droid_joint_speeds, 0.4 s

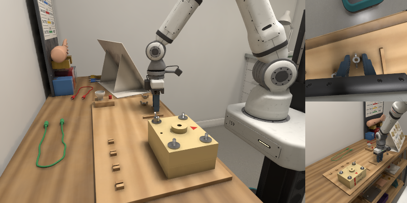R joints 25 22 124 0 34 -13, 445 -176 28, 0 0 -100, 21 98 0, 28. Torso joints 467. Camera 692 520 328, -30 -89 -35, -95 32 0

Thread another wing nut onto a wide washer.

[0.00, 0.01, -0.02, 0.00, 0.03, 0.00, 0.91, 0.000]
